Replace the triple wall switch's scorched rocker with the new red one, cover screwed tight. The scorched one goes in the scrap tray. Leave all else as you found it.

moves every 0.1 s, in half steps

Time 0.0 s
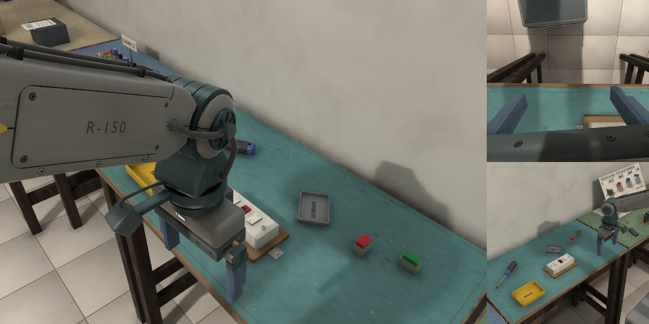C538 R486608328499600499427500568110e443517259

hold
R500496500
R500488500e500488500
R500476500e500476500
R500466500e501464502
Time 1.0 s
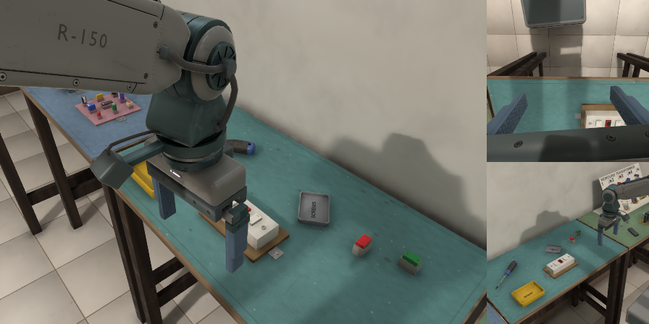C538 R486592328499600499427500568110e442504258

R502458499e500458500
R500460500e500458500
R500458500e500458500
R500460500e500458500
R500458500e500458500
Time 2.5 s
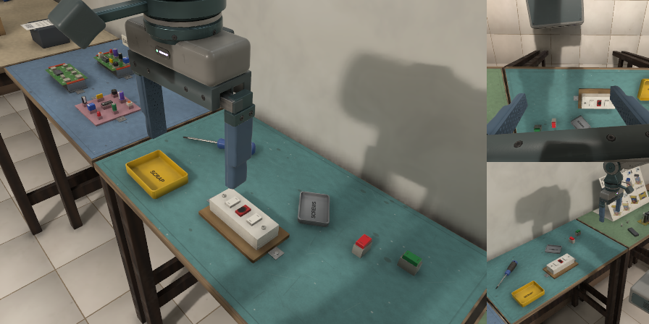C538 R486560328499600499427500568110e443471259

hold
hold
hold
hold
hold
B502500504
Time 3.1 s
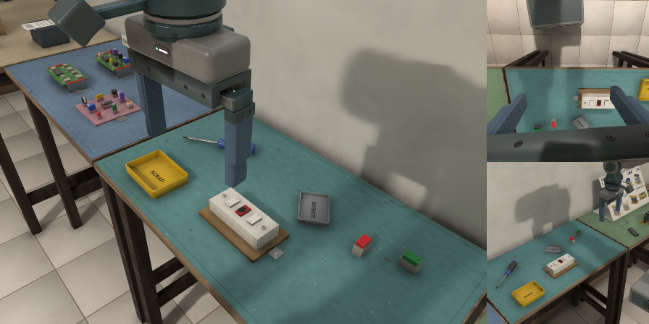C538 R486561328499600499427500568110e443470259

B508500516
B517501533
B527501551
R499500503 B533502562
B537502569
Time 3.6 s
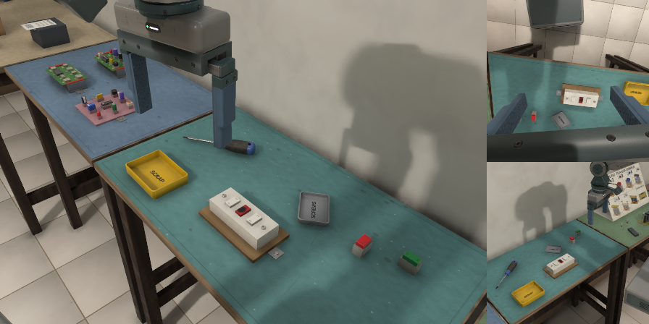C538 R480560345499600499417500556110e447470268

B538503572
B537502569
B533502561
B527501549
B519501535
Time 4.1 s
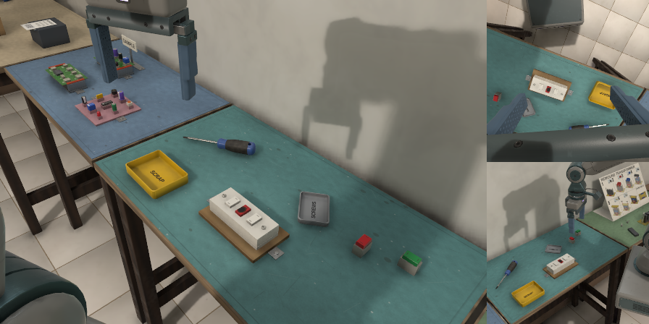C538 R467560366500600499407500537110e452470285

B509501517
hold
R503498496
hold
hold
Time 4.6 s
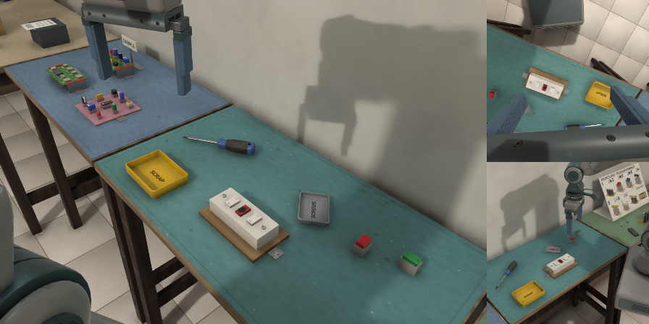C538 R466560367500600499406500535110e452470287

hold
R500500500
hold
hold
hold
R517524532491524505460 B500500500
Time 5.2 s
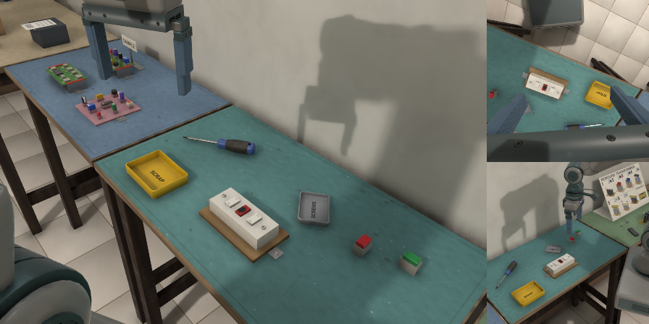C538 R466561368499600499407500536110e453470287

R535548565481550510460
R545564589476562515460
R542562588478562518485
R539558581482562521500
R538560584484562522500
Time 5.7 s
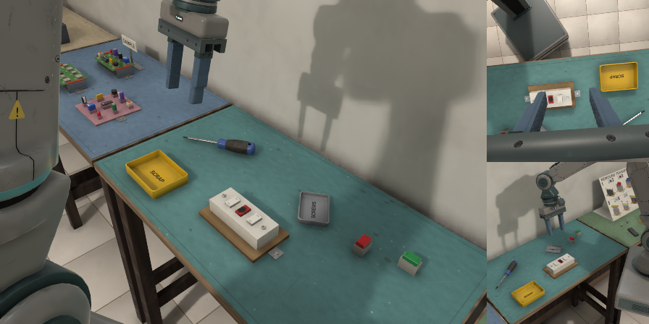C538 R476576389479597484440500580055e469478320

R538560589487562523500
R538558589490562523500
R538556589493562526500
R540558592496562527500
R539556595499562528500
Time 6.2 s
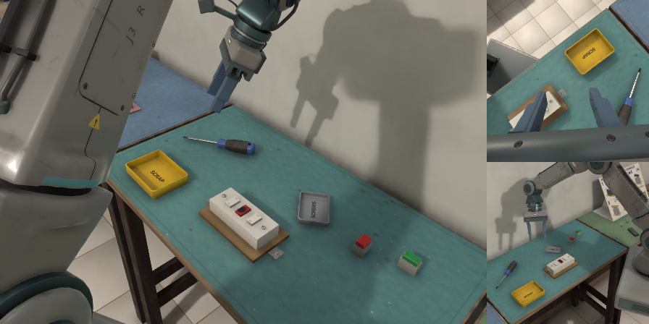C538 R486592413452587495492501600055e485496342

R540556597501562527500
R539558595505562527500
R540562592509558525500
R539568586507536514500
R537576578505514504500
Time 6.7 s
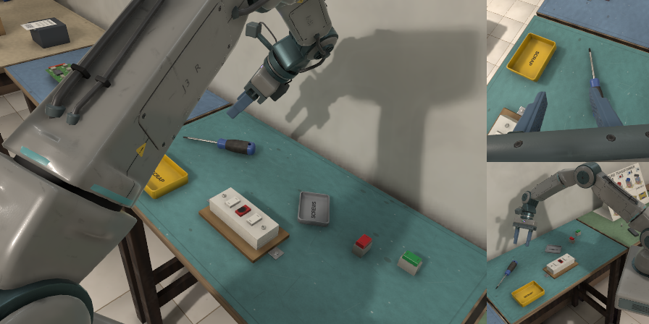C538 R497608436440577521534501594055e498517354

R534582573503502501500
R532580565
R521552539
R507518517
hold
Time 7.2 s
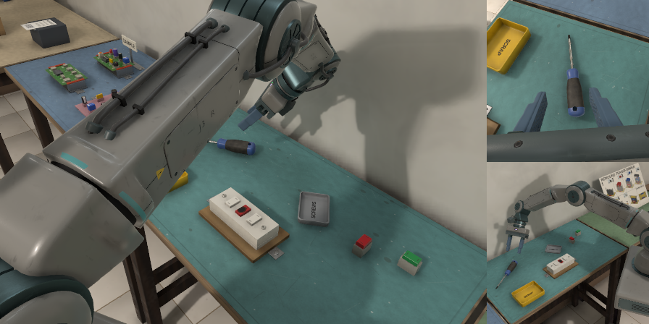C538 R502622447439576522535500594055e502539363

hold
R500500500
hold
R499514503
R500546509
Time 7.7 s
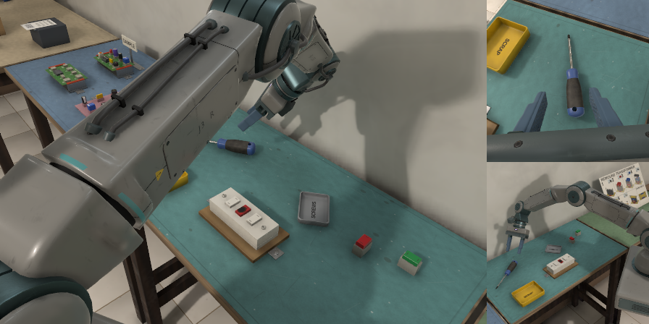C538 R502624447440576522535500594055e502540363

R498572513
R497578515
R493572513
R491570509
R491554505
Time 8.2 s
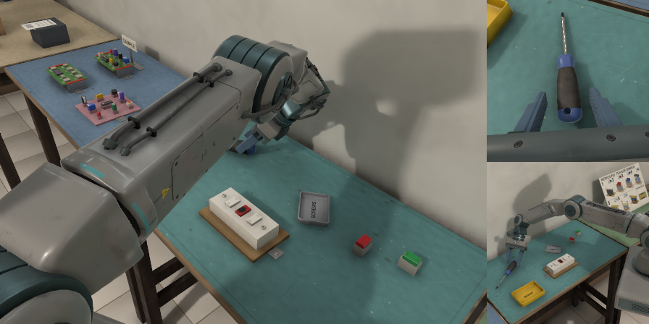C538 R500643450439576522535500594055e502557367

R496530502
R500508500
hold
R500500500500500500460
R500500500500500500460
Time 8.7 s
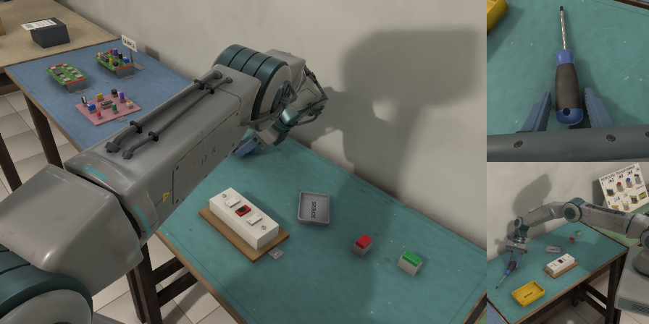C538 R500645451440576522535500594033e501560367

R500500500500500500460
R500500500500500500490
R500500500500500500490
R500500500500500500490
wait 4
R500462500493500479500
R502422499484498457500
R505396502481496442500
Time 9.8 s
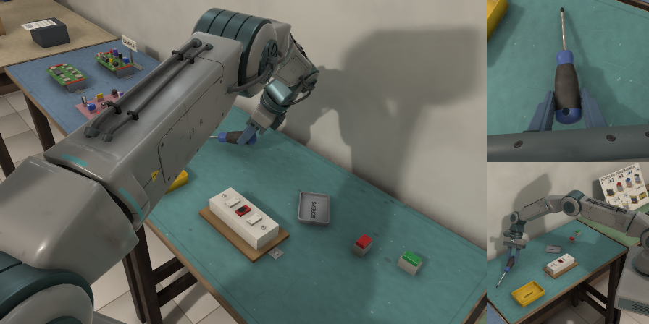C538 R501635450456588516534500594034e496548368

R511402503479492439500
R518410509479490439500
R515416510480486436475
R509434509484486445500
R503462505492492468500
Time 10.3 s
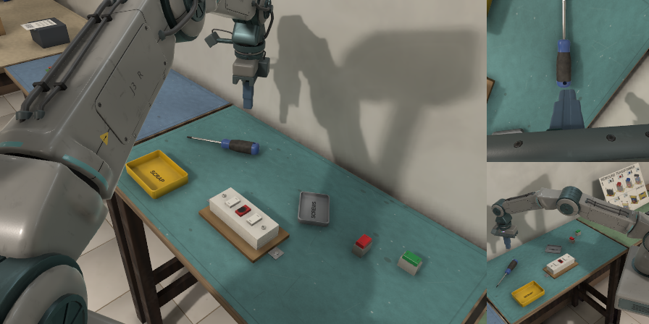C538 R504615452504600499524500597000e473534373

hold
hold
hold
R499502498502500504540
R500510496507506526540
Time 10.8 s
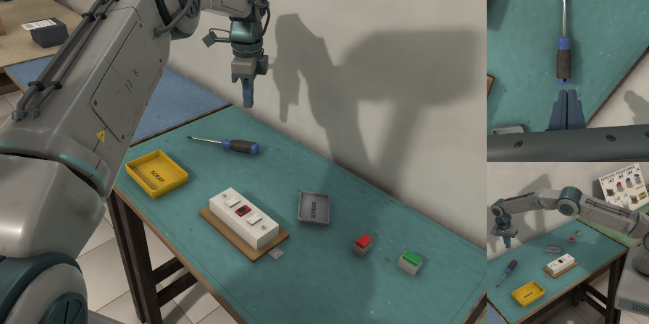C538 R504615452503600500524499597016e472534373

R501516493514510552540
R505518493518512565524
R504518491520512564500
R504530491516512552500
R505540493513508538500
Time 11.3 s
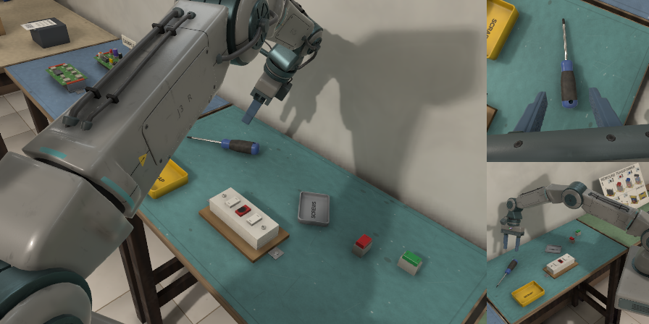C538 R505622450456588516535500594055e493537367

R505530497507504521500
R502512499
R500500500501500502500
hold
R502504499
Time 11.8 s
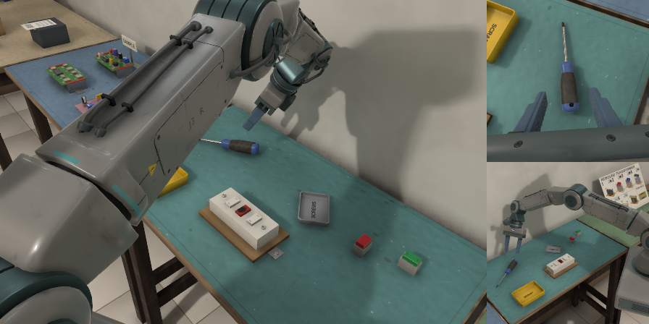C538 R505624450450585519535500594055e497541366

R497528499
R494556501
R493572504500498500500
R493570504
R492564502503498501500
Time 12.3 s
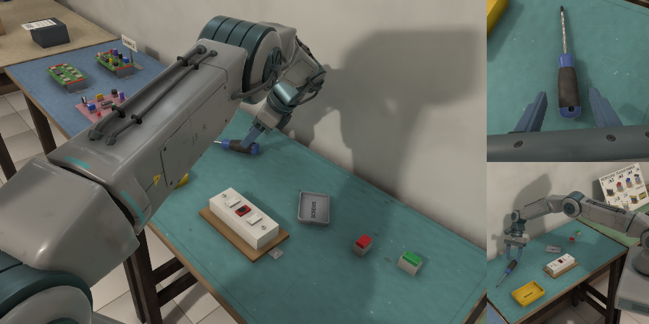C538 R504639450450585518534500594055e498550368

R492556502
R494538501
R496518502
R500504500
hold
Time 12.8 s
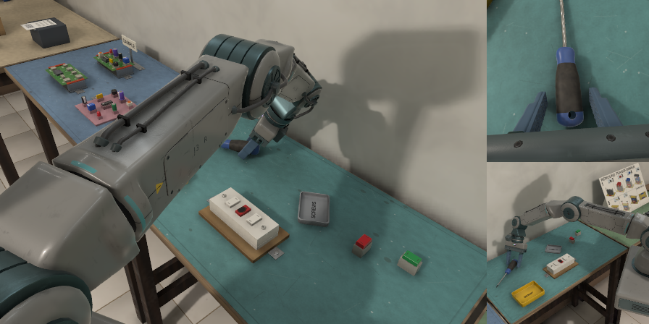C538 R502646450450584519534499594055e498557369

R502500499499500498460
R500500500499500498460
R498498501500500500460
R500500500501500502490
R500500500500500500490
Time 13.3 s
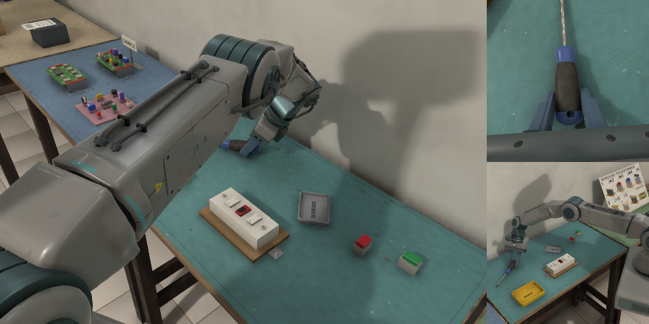C538 R503646450450584519534499594032e498557369

R500498500500500500490
hold
hold
hold
hold
R502460499491500480500
